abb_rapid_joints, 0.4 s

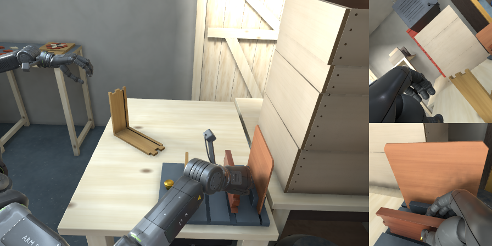R joints 78 76 -58 88 74 -48 69, 616 -476 92, 46 49 -74, 74 -67 1, 12, tips 15 37 124, 22 64 124, 4 64 122, -12 81 122, -27 83 109. L joints 111 80 -80 123 99 -28 3, 490 205 222, 51 -43 -75, -54 52 -66, 36, tips 15 -22 124, 21 -72 125, 4 -72 125, -13 -73 122, -28 -75 109. Torso joints 190. Base. Camera 96 -798 642, 59 61 -53, 73 -68 4
T_ROB_R: MoveAbsJ [78.1,76.5,-57.5,87.7,73.7,-48.4,69.4], vmax, fine, tool0;
T_ROB_R: g_MoveTo 12.0;
T_ROB_R: Set_thumb [15.1,36.8,124.0];
T_ROB_R: Set_index [22.4,63.9,123.6];
T_ROB_R: Set_middle [4.5,63.7,121.6];
T_ROB_R: Set_ring [-12.5,80.8,121.7];
T_ROB_R: Set_little [-27.4,82.6,109.3];
T_ROB_L: MoveAbsJ [111.1,80.4,-80.2,122.7,98.7,-28.5,3.4], vmax, fine, tool0;
T_ROB_L: g_MoveTo 35.5;
T_ROB_L: Set_thumb [15.3,-21.5,124.5];
T_ROB_L: Set_index [20.8,-72.3,125.4];
T_ROB_L: Set_middle [4.1,-71.8,125.2];
T_ROB_L: Set_ring [-12.7,-72.8,121.6];
T_ROB_L: Set_little [-27.8,-75.0,109.2];
Set_torso [189.5];
Set_base [0.0,0.0,0.0];

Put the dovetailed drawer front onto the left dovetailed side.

T_ROB_R: MoveAbsJ [80.9,76.5,-55.6,94.8,69.2,-49.2,62.4], vmax, fine, tool0;
T_ROB_R: g_MoveTo 0.0;
T_ROB_R: Set_thumb [17.7,66.2,110.8];
T_ROB_R: Set_index [21.1,50.3,118.6];
T_ROB_R: Set_middle [5.0,51.2,114.8];
T_ROB_R: Set_ring [-12.4,81.3,121.7];
T_ROB_R: Set_little [-27.3,82.8,109.2];
T_ROB_L: g_MoveTo 35.4;
T_ROB_L: Set_thumb [15.2,-22.2,124.5];
T_ROB_L: Set_index [20.8,-72.2,125.4];
T_ROB_L: Set_middle [3.9,-71.3,125.1];
T_ROB_L: Set_ring [-12.7,-72.7,121.6];
T_ROB_L: Set_little [-27.8,-75.4,109.3];
Set_base [0.0,-0.2,0.0];
